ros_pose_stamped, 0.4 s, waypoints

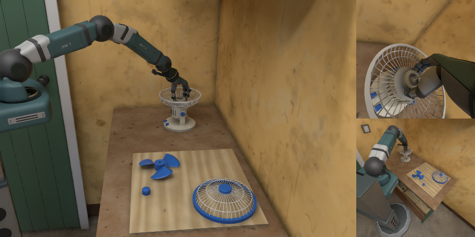R 795 134 149, 1 1 -100, 99 15 1, 54, tips 15 12 124, 24 81 125, 7 81 125. Base. Camera -33 -1189 777, 47 77 -43, 85 -52 1
pose: {position: {x: 0.7949, y: 0.1341, z: 0.1492}, orientation: {x: 0.651, y: 0.759, z: 0.006, w: 0.001}}
gripper: {position: 0.0538}
thumb: {thumb_x: 0.0148, thumb_y: 0.0123, thumb_z: 0.1244}
index: {index_x: 0.0238, index_y: 0.0814, index_z: 0.1251}
middle: {middle_x: 0.0068, middle_y: 0.0808, middle_z: 0.1251}
base: {forward: 0.0000, left: 0.0000, turn_left: 0.000}

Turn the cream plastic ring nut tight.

pose: {position: {x: 0.7926, y: 0.1364, z: 0.1486}, orientation: {x: 0.375, y: 0.891, z: -0.096, w: 0.236}}
gripper: {position: 0.0473}
thumb: {thumb_x: 0.0148, thumb_y: 0.0163, thumb_z: 0.1244}
index: {index_x: 0.0238, index_y: 0.0785, index_z: 0.1250}
middle: {middle_x: 0.0068, middle_y: 0.0783, middle_z: 0.1251}
base: {forward: -0.0001, left: 0.0000, turn_left: 0.000}
